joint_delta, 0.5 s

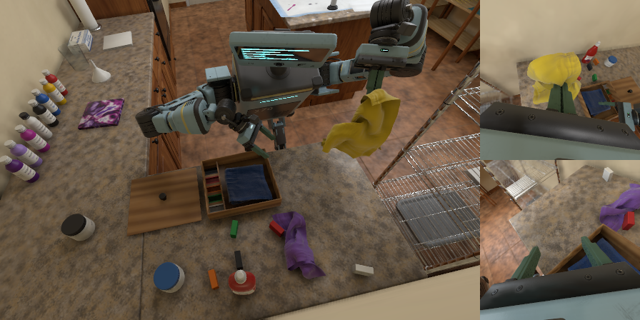R joints 133 63 -77 137 96 -54 22, 417 -113 1081, 38 66 -64, 86 -51 -1, 80. L joints 156 34 -65 90 91 -93 38, 516 128 1347, 69 -33 -64, -43 -90 0, 2. Torso joints 362. Base. Camera 932 -287 1763, -57 7 -82, 19 98 -5

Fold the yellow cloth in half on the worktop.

R500495504492506502491500 L482506497517502498507498
